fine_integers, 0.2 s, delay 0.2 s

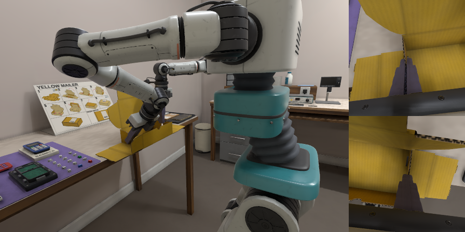R 487 -66 61, 6 0 -100, 5 -100 0, 0. L 498 145 25, 68 3 -73, 4 -100 0, 2. Base. Camera -99 616 300, 58 -78 -23, -81 -59 -4
48672,-6609,6125,31394,727,915,0,49770,14501,2542,-29041,-630,-11486,191,0,0,0

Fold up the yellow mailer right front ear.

48829,-6688,4690,31394,708,784,0,49868,14513,2751,-29179,-720,-11052,2991,7,4,2
